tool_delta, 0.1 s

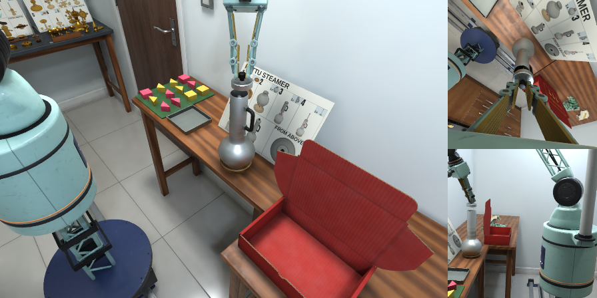R 57 355 724, -3 90 -43, 99 -3 -12, 20. Camera 744, 1 68 73, 100 -1 0

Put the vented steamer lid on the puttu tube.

R507494512504501499491
